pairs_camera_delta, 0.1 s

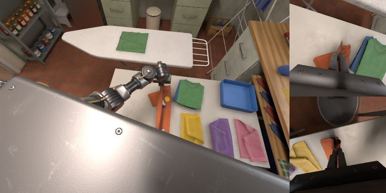R 64 239 701, 5 31 95, -99 -12 10, 6. L 119 -94 863, 14 16 98, 98 9 -16, 6. Base. Camera 1619, 0 -44 -90

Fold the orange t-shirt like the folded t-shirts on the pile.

R: position x=-13 y=+4 z=+14 rotation rx=-1.0 ry=+0.4 rz=-0.2 grip=+2 | L: position x=-13 y=+4 z=+14 rotation rx=-0.5 ry=+1.8 rz=-0.9 grip=+1 | base forward=+0 left=+0 turn_left=+0.0
